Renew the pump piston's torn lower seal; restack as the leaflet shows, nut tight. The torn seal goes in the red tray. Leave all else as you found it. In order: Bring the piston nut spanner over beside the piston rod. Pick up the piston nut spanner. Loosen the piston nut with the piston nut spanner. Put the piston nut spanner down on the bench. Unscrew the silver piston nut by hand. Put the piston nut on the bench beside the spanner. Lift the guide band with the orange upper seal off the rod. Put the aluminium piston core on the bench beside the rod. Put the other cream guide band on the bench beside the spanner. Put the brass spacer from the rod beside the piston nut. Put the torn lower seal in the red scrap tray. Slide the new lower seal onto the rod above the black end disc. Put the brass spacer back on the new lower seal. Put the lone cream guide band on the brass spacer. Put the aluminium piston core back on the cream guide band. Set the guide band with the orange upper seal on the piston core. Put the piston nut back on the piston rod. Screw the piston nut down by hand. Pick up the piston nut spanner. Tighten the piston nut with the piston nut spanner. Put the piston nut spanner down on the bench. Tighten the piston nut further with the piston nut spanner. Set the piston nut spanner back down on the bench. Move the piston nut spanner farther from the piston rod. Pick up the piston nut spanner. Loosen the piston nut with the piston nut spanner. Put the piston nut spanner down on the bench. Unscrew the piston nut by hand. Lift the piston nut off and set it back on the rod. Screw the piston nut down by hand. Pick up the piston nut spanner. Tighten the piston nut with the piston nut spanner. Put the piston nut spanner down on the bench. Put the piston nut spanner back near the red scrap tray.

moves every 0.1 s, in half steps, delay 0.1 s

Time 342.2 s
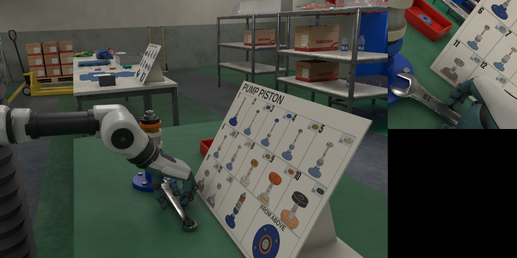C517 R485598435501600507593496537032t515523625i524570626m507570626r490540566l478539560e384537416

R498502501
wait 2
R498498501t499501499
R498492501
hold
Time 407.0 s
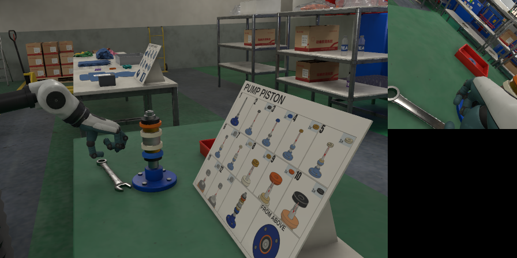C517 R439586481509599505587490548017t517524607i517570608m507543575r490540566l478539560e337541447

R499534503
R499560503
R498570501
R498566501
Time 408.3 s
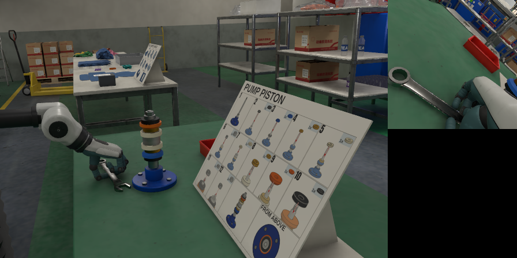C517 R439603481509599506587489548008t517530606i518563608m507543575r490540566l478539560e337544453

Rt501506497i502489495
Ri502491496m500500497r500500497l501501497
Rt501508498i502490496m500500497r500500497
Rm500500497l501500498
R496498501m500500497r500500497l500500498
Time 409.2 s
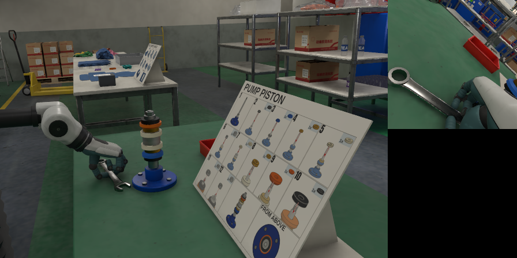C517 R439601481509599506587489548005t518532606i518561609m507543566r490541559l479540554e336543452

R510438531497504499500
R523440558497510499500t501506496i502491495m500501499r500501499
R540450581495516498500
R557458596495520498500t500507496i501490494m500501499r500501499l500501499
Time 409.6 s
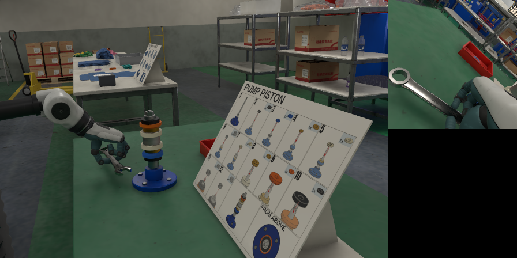C517 R441592486510599504588489546005t518532606i518561609m507544564r490541557l478541552e338544456

R565470595492520497500
R566486581494518496500
R555506552495514498500
R537526518t500506496i502491495r499501500
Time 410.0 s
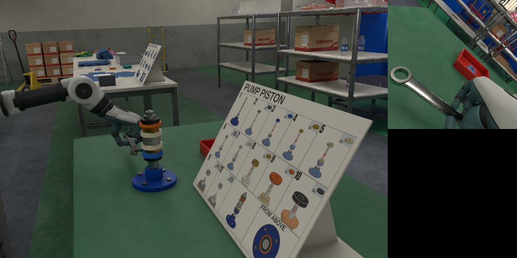C517 R453586503512599499593489534005t518532606i518561608m507545563r490542556l478542551e347543478

R519534493497504499500
R507530484
R502516489
hold
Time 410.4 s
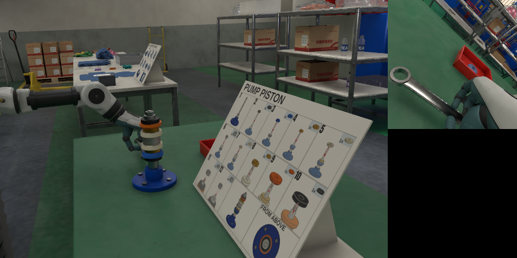C517 R459592504512599497595490531005t518532606i518561608m507545563r490543556l478542551e353540483

hold
hold
R499506498501498504500
R500516496501496508500
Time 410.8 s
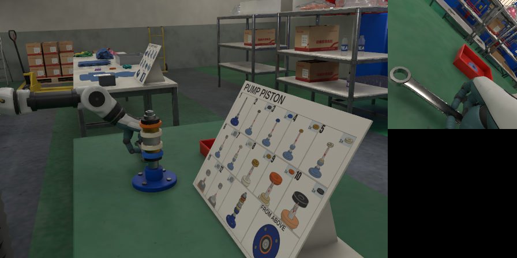C517 R459593504512599497595490531005t518532606i518561609m507545563r489543556l478542551e353540483

R502524493501496508500
R502524493500498506500
R499520496500498504500
R498512501t499505497i501492496
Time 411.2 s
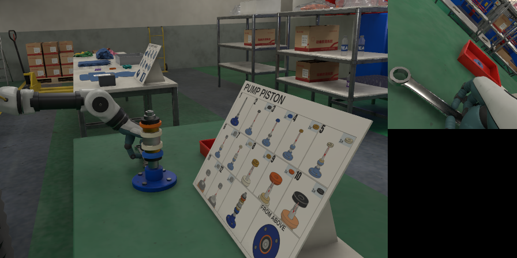C517 R460598502507600498594494533005t518532606i518561609m507545563r489543556l478542551e356538482

R496504501t500502499i501497499
R496500501t500499500i500501500
Rt500496501i500503500
Rt500494501i499505500
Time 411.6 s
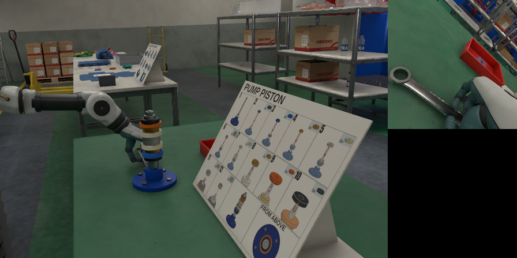C517 R460600502506600498594495533006t518532606i518562609m507545563r489543556l478542551e357537483

Rt499489501i499512499m500499505r500500503l501498502
Rt499493500i499509499m500500506r500498506l500499503
Rt499497499i499505499m500500506r500499504l501498506
Rt499500499m500500506r501497504
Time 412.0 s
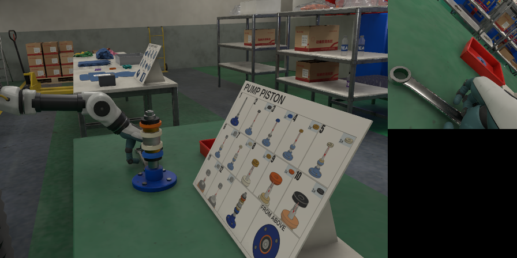C517 R460600502506600498594495533022t517521607i517573608m507544568r490542561l478540554e357537483

Ri500499500r501498504l500500503
Rm500500503r500499503l500500502
Rl500500502
Rr500501501
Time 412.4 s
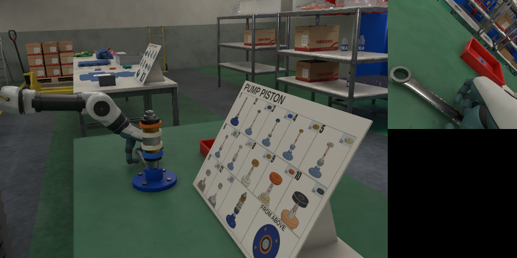C517 R460600502506600498594495533021t517522606i517572608m507544573r490540565l478539558e357537483

hold
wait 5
R497488499
R496478501
R495466504500502500500
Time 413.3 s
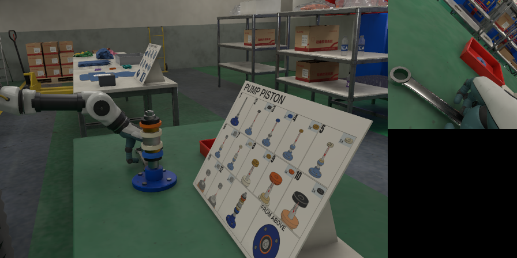C517 R460600502506600498594495533021t517522606i517572608m507544574r490540566l478539559e357537483

R493460509498504501500
R492462514496504501500
R492470514496504501500
R495482509
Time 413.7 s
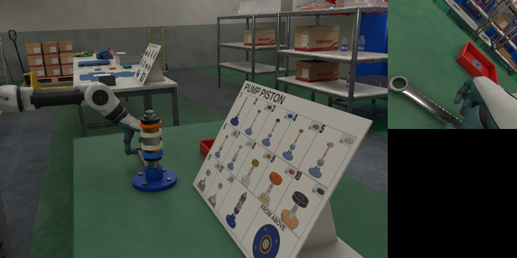C517 R459593504505600496595496532021t517522606i517572608m507544574r490540566l478539559e355538483

hold
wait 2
Rt500500501i500501502m500500501
Rt501495508i500508510m499501512
Rt501484516i501521516m498514535
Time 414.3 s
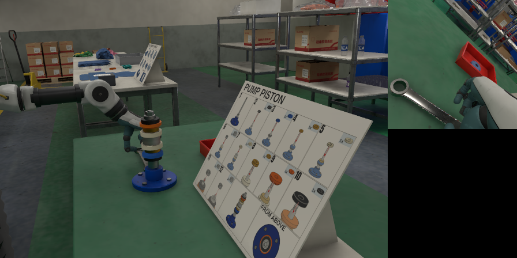C517 R459592504505600496595496531022t517521607i517573610m507544575r490540566l478539559e355538484

Rt501473515i504528513m499537546
Rt498473507i507522505m501557535
Rt499484501m502546515
Rt498493499i503503499m501526501
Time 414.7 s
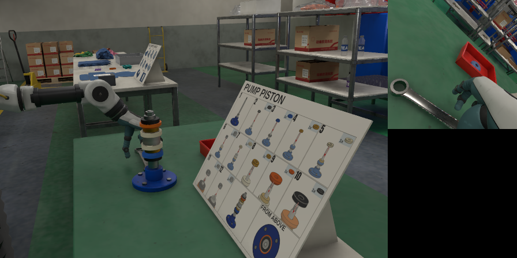C517 R459592504505600496595496531090t517492624i522604625m506590626r490540566l478539559e355538484

Rm500509499
hold
Rt500501500i500499500m500499500
R498500501t500511501i500489500m500488500
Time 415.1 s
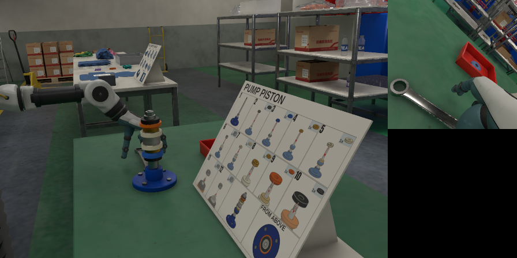C517 R459592504505600496595496531096t515488623i523603625m506606625r490540566l478539559e355538484

R500506500t500514501
R500512500t500514501i501492499m500488500
R499512498t499513500i501491499m500488500
R499510498498500501500t499513500i500488500m500488500
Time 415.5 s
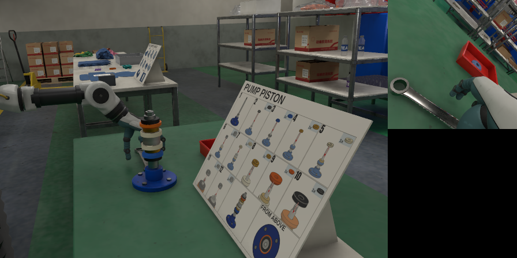C517 R459594504505600496595496531075t516502624i523592625m506593625r490540566l478539559e356538484

Rt500512500i500488500m500488500
Rt500511500i500488500m500488500
R496496501t500501500i500499500m500499500
Rt500506499i500497500m500497499r500500499l501500499
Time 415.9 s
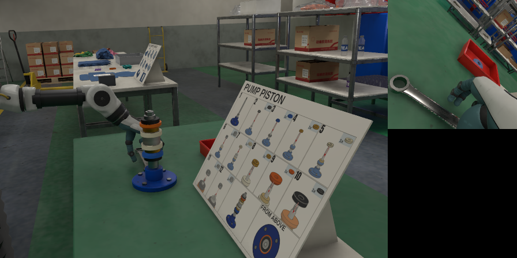C517 R459595504505600495595497531045t515517625i524577625m506577625r490540566l478539559e356537484

Rt500503500i500495500m500495500r499500500l501500500
Ri500495500m500495500r500500501
Rt500503500i500496500m500496500r500500501
Rt500505499i500497499r500500499
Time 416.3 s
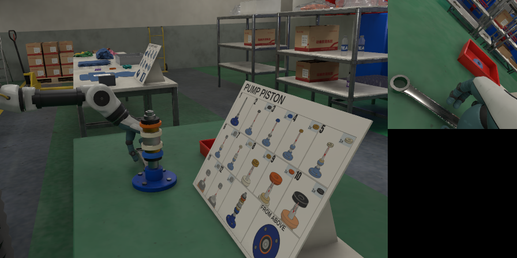C517 R459595504505600495595497531036t515521624i524572625m506572625r490540566l479539559e356537484

Rt501512498i499494499m500495499r500500497l500500498
Rt500502500i500498500m500499500r499500500l499500500
Rt501506499i500497500m500496499r500500499l500500499
R498500501t500494501i500503501m500501501r500500502l500500501
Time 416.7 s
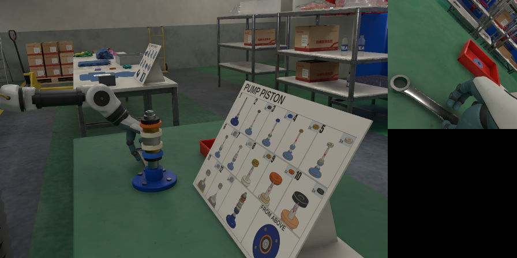C517 R459595504505600495595497531023t515529623i523567625m506569625r490540564l479539558e356537484

R498506501
R498510501
R496512501
R496508501
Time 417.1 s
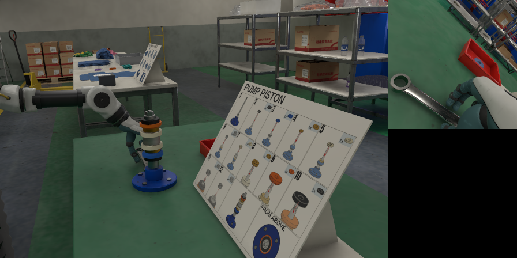C517 R459597504505600495595497531030t515524624i523569626m506569626r490540566l478539559e356537485

hold
hold
R498496501
R498490501
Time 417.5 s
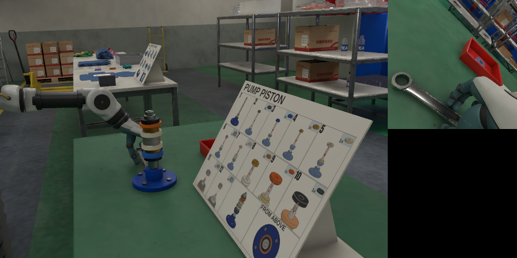C517 R459598504505600495595497531031t515523624i523569626m506569626r490540566l478539559e357537485

hold
hold
hold
Rt500505500i500494500m500494500
hold
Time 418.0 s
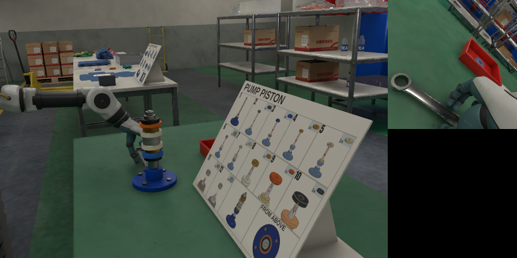C517 R459597504505600495595497531031t515524624i523569626m506569626r490540566l478539559e356537485

Rt500505500i500494499m500494499
Rt500504500i500494500m500494500
Rt500504500i500495500m500495500
Rt500499500i500497500m501500500
